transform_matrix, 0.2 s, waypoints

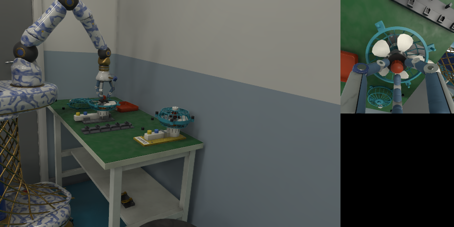R 406 -191 147, 0 0 -100, -89 46 0, 40, tips 0 -28 146, 24 14 147, -24 14 146. Base. Camera -667 -1376 509, 81 53 -27, 57 -82 9
matrix: -0.464 -0.886 -0.002 0.406 -0.886 0.464 -0.002 -0.191 0.002 0.001 -1.000 0.147; gripper: 0.040; thumb: 0.000 -0.028 0.146; index: 0.024 0.014 0.147; middle: -0.024 0.014 0.146
base: 0.000 0.000 0.000

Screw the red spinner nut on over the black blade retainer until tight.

matrix: -0.466 -0.885 -0.002 0.406 -0.885 0.466 -0.002 -0.191 0.002 0.001 -1.000 0.146; gripper: 0.032; thumb: 0.000 -0.024 0.146; index: 0.021 0.012 0.147; middle: -0.020 0.011 0.146
